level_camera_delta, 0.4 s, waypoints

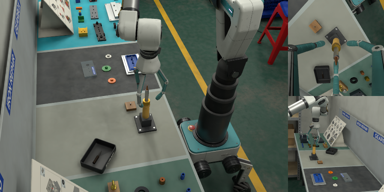R 37 821 843, 0 100 0, 57 0 -82, 70, tips 0 -42 199, 35 21 199, -36 21 199. Camera 973, 2 69 72, 100 -3 0

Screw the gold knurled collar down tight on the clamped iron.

R501408500500500500530t500485500i513508500m487507500
